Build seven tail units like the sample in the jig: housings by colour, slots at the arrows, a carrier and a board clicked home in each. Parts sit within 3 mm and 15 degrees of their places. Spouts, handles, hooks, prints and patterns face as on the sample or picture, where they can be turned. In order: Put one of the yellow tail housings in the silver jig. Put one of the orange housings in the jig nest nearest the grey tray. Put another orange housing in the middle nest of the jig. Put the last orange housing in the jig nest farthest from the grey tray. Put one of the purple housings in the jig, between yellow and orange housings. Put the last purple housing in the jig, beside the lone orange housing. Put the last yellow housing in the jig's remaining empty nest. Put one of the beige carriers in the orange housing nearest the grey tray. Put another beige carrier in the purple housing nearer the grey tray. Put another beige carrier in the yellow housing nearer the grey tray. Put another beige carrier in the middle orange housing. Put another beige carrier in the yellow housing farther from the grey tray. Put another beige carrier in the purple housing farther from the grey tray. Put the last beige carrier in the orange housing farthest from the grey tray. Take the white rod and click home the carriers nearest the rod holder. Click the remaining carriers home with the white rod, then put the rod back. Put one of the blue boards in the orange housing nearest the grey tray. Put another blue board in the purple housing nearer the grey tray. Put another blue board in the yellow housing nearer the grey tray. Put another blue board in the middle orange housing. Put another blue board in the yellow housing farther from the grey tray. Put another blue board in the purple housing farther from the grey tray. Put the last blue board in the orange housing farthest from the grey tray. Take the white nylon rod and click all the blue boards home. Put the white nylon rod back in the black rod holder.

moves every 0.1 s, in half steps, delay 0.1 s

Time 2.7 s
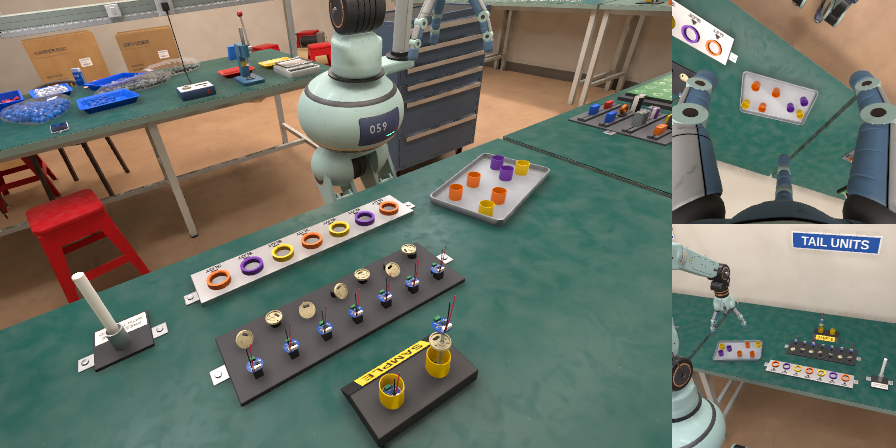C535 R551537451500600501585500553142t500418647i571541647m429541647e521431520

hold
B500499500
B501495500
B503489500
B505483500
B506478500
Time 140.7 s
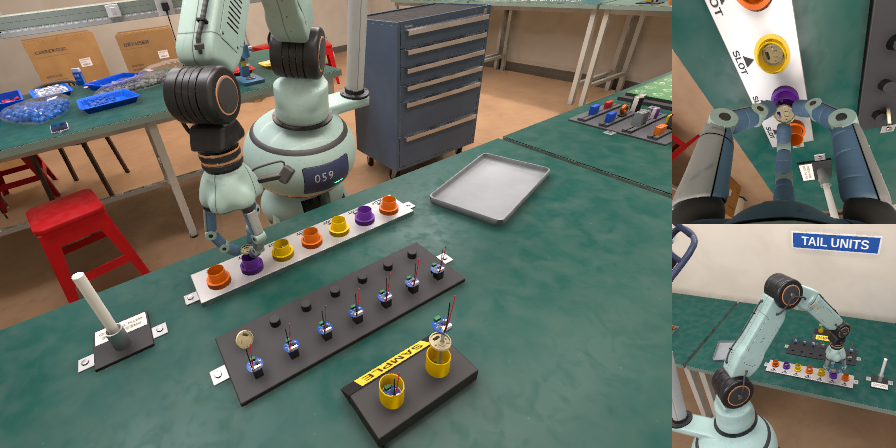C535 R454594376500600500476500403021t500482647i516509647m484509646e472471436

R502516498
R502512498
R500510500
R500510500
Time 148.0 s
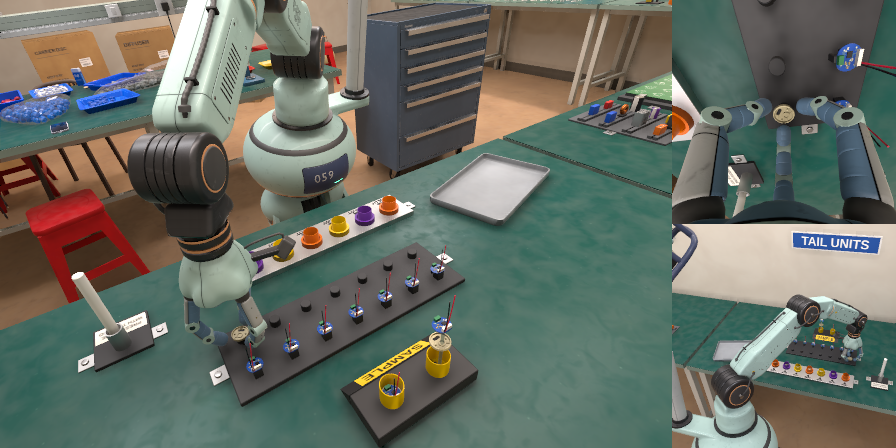C535 R457601337500600499486499401029t500478646i520512647m480511647e470499413

Rt500505500i495497499m506497499
Rt500505500i495497499m505497499
Rt500501500i499499500m502499500
Rt500501498i497498498m504498498
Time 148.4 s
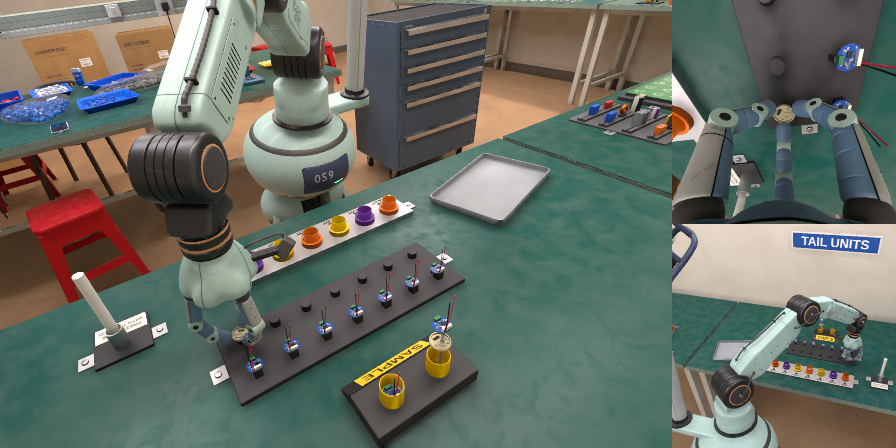C535 R457601337500600499486499401021t500482647i516510647m484509647e470499414

Rt500501498
Rt500502499
Ri497499499m502499499
hold
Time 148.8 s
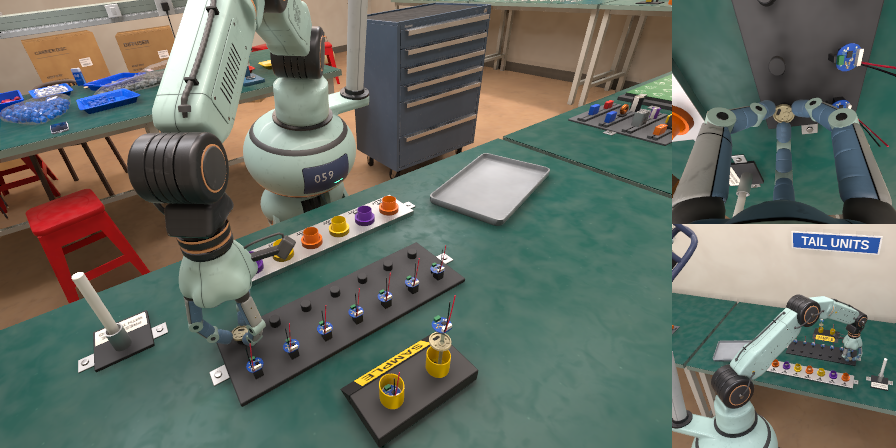C535 R457601337500600499486499401021t500481646i516509646m485509647e470499414

hold
R499486504500498500500
R496472511500494500500
R485468531500484500500
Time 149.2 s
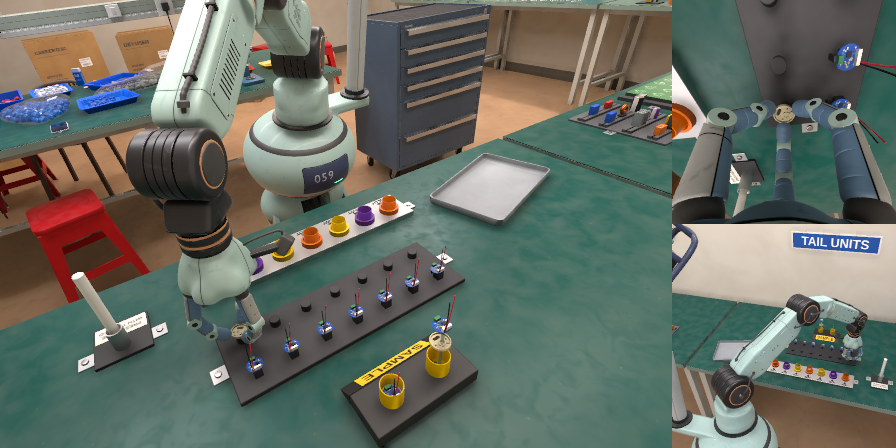C535 R456599338500600499487499401021t500481646i516509647m484509647e470498414

R472474552502474500500
R460480574502468500500
R451484590500464500500
R453488590500462500500
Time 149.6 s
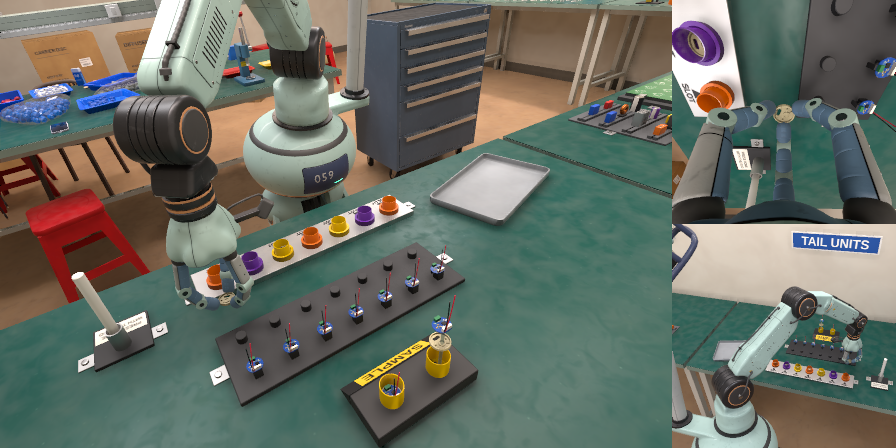C535 R448594353500600499511499401021t500481646i516509647m484509647e468483424

R459492578502464502500
R468500560502468502500
R477506543502474500500
R489506520502486500500
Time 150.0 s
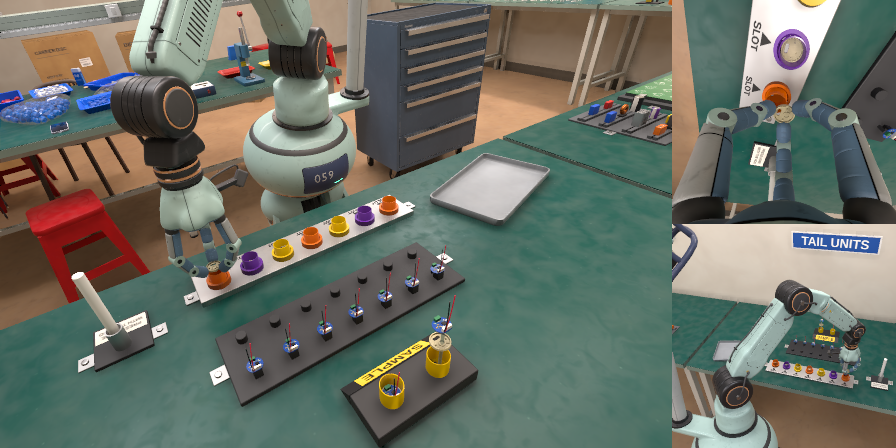C535 R442593366500600499533499406021t500481646i516509647m484509647e466477430

hold
R500500500
hold
R500502500m503498499
R502508500500504500500
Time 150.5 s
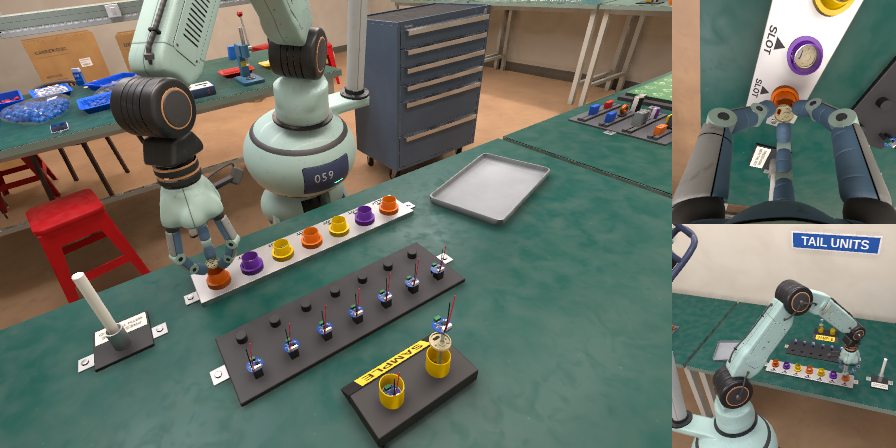C535 R441594368500600500536500407021t500481646i516509647m484509647e465476430

R502514500500508500500
R502514500
R500512500
R500510500
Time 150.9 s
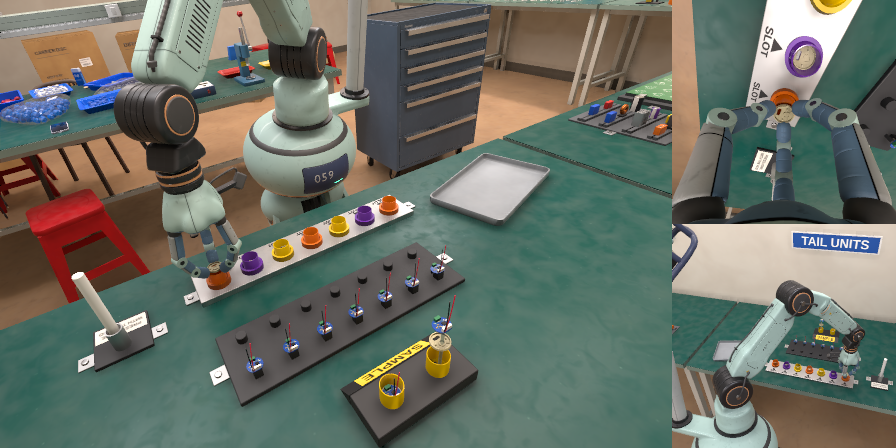C535 R441596368500600500533500406021t500481646i516509647m484509647e465477429

R500510500
hold
hold
Ri498499499m502499499
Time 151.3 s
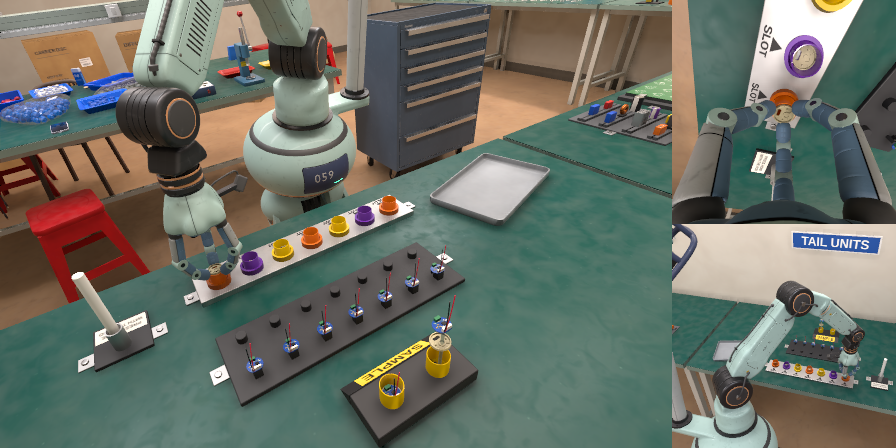C535 R441597368500600500533500406021t500481646i516509646m485508647e465478429

R500510500t500501500i499500500m501500500
Rt500499500i501501500m499501500
Rt500496500i503502500m497502500
Rt500494500i505503500m495503500
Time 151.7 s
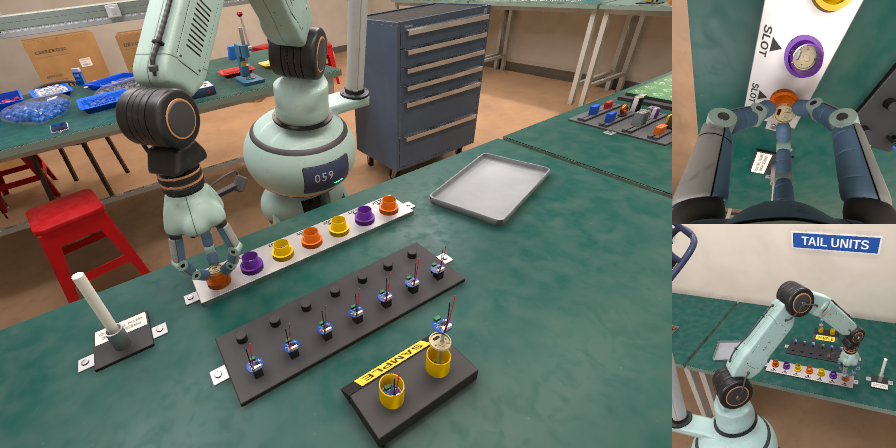C535 R441597368500600500533500406022t500480647i517510646m484509646e465478429

Rt500494500i505503500m494504500
Rt500497500
Ri501501500m498502500
Rt500501500
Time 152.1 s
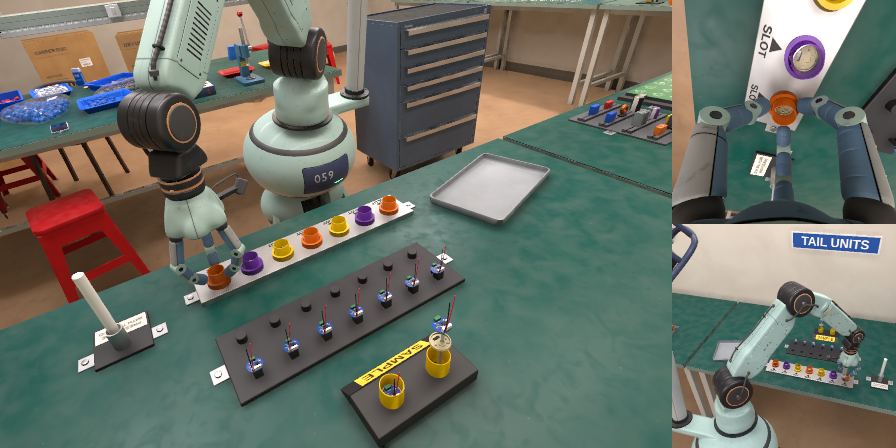C535 R441598368500600500533500406035t500475647i522513646m478513646e465478428

hold
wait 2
R500480502
R498460498t500503500i497498500m503498500
R488446490t500502499i498499499m503498499
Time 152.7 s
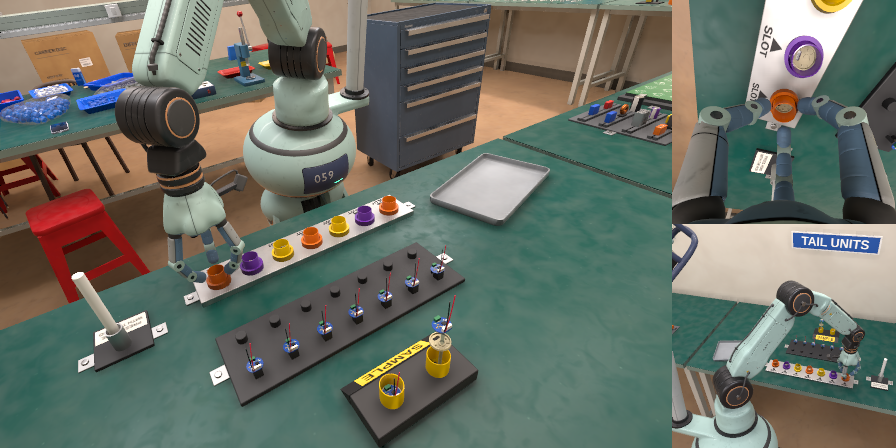C535 R441595368500600500533500406035t500475647i522513646m478513646e465477429

R475438476500502500500t500502500i497498500m503498500
R456426457t500502499i498499499m502499499
R441420443t500501501i499499501m501500501
R429420431t500501500i499499500m502499500
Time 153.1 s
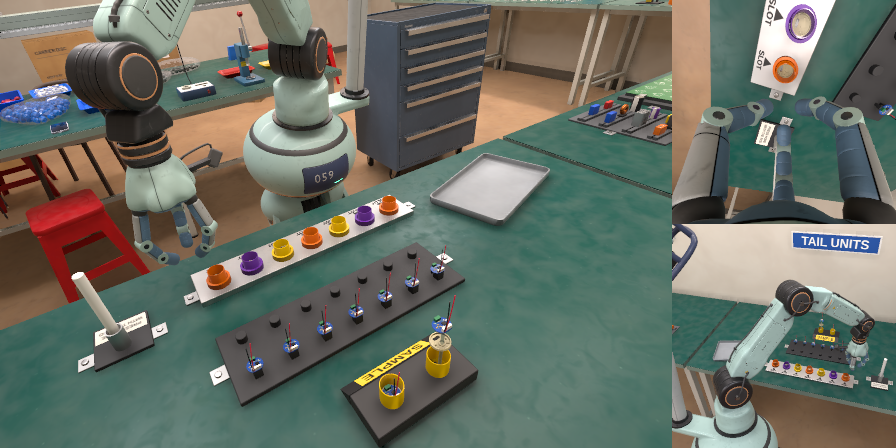C535 R434580361500600500532500405028t500478646i519511646m481511646e463475431

R422430424t500499501i501501501m499500501
R422448424500502500500i500500501m499500500
R427464430m499500500
R442486445
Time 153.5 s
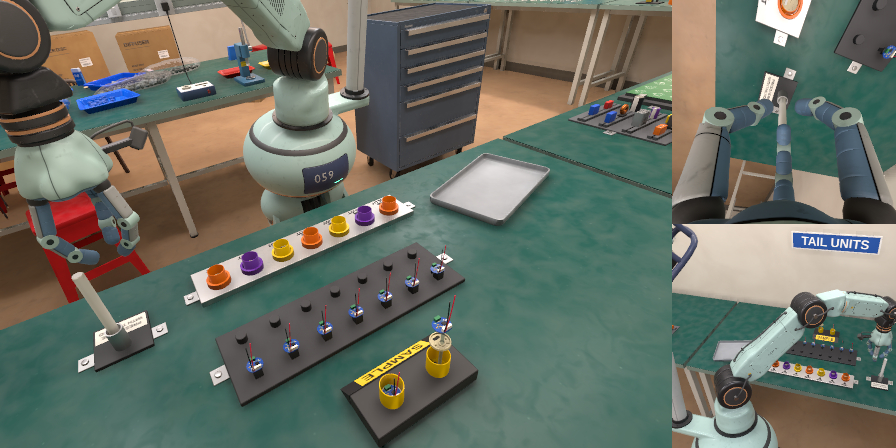C535 R418566345500600500531500405028t500478647i520511647m481511647e454486424

R461504462
R480508479
Ri500500499
hold
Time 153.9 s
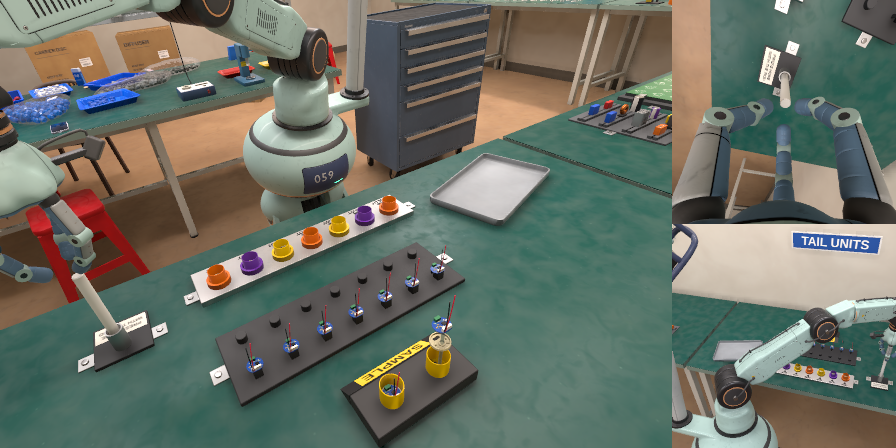C535 R410566338500600500531500405028t500478647i519511647m481511646e446501417

hold
R505508503
R507516505
R507520505
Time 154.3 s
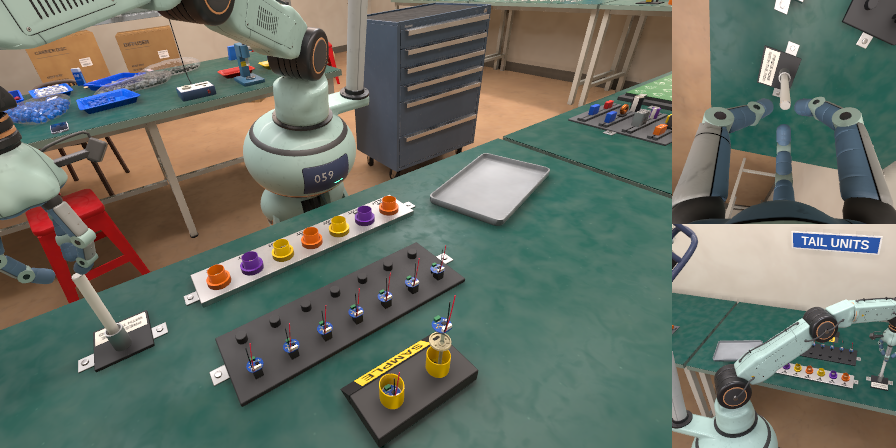C535 R411567339500600500531500405028t500478647i519511646m481511646e446501418

R502522502
R500540500
R500564500
R500576500
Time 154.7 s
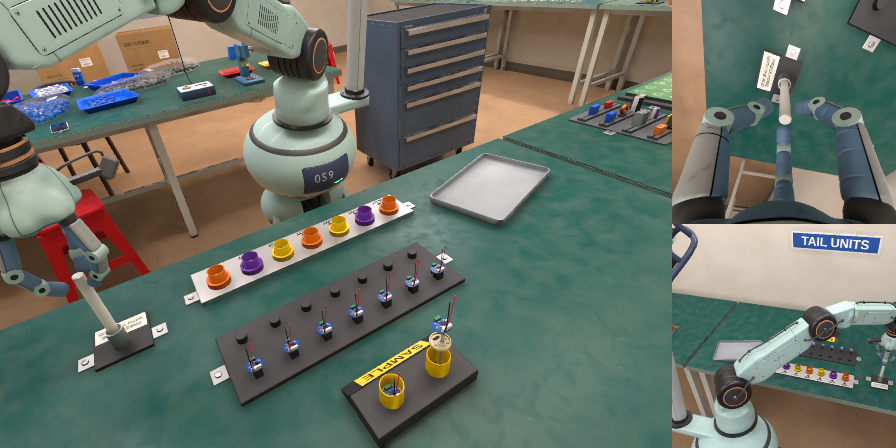C535 R411575339500600500531500405028t500478647i519511646m481511646e447500418

R500580500
R500570500
R500556500
R500536500
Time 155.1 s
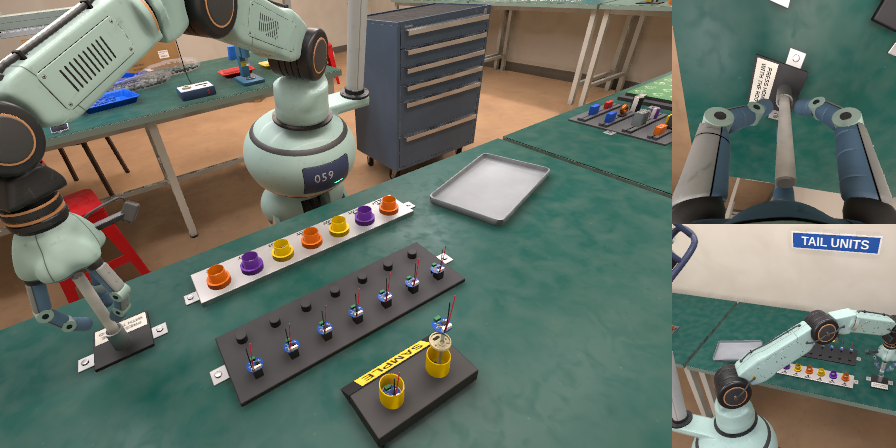C535 R411591339500600500531500405028t500478647i519511646m481511646e446505415

R500522500
R500510500
hold
Rt500506499i496498500m504498500
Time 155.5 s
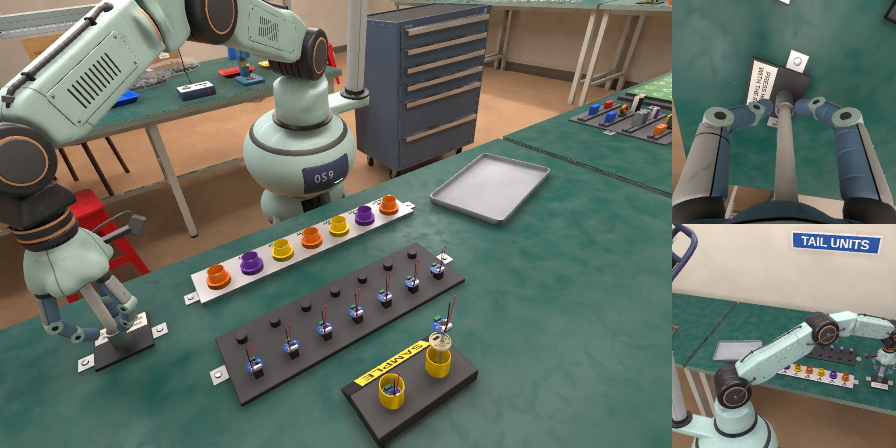C535 R411595339500600500531500405028t500478647i519511646m481511646e446507414

hold
Rt500505500m504498500
Rt500504500i496498500m504498500
Rt500504500i496498500m504498500
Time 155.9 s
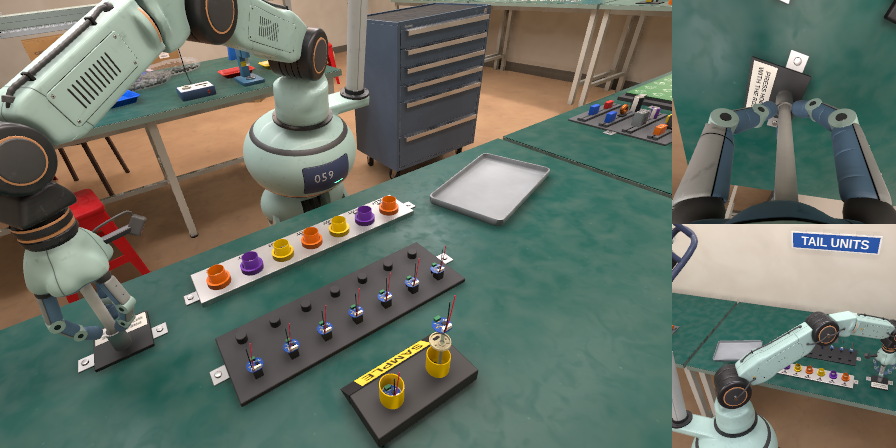C535 R411595339500600500531500405019t500483646i516509646m484509647e446507414

Rt500505500i496498500m504498500
Rt500504500i496498500m504497500
Rt500504500i496498500m504497500
Rt500501499i498499499m502499499
Rt500504497i495496496m506497496
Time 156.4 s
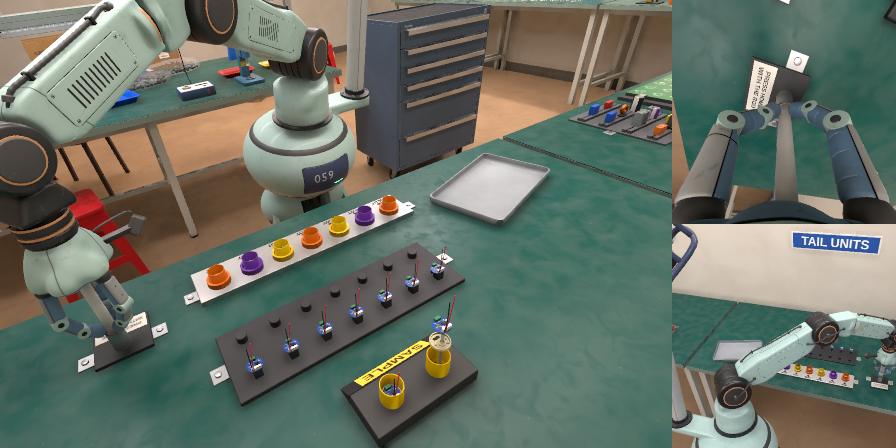C535 R411595339500600500531500405011t500488647i512507647m488507647e446507415

hold
Rt500504498i495497497
hold
Rm505497498
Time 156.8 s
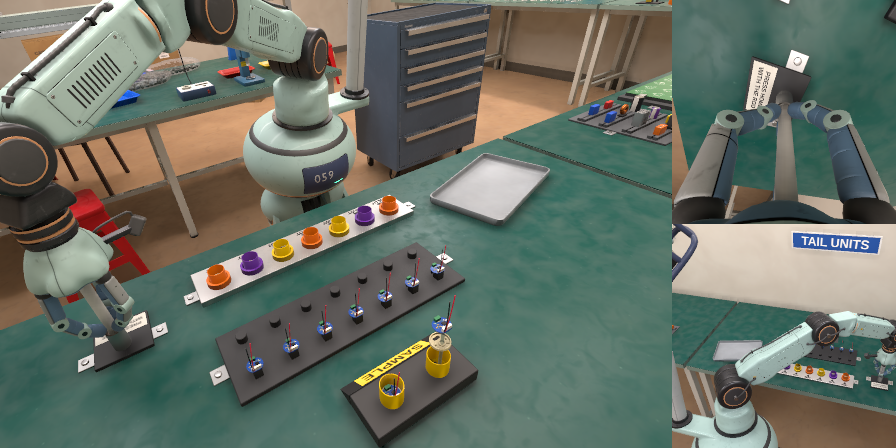C535 R411595339500600500531500405010t500488646i512507646m489506646e446507414

hold
R500498500
R500484500
R500468500
R500450500
R505442503
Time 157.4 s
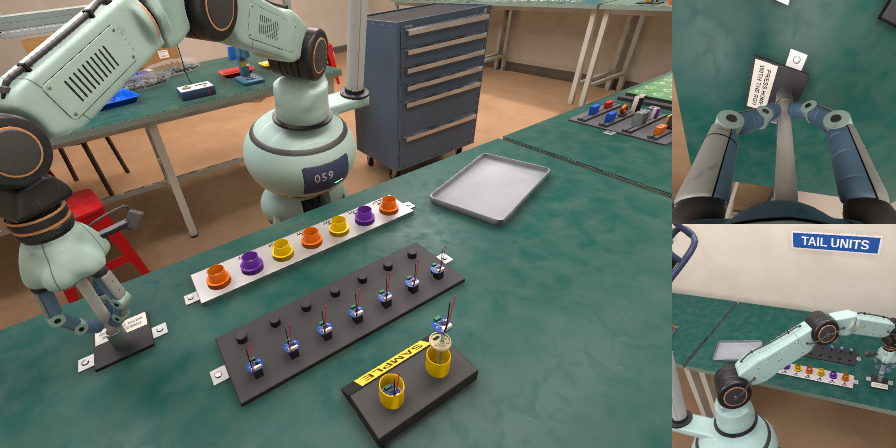C535 R411591339500600500531500405010t500488646i512507646m489506647e446506415

R520454519
R539480540
R561494556
R572498564
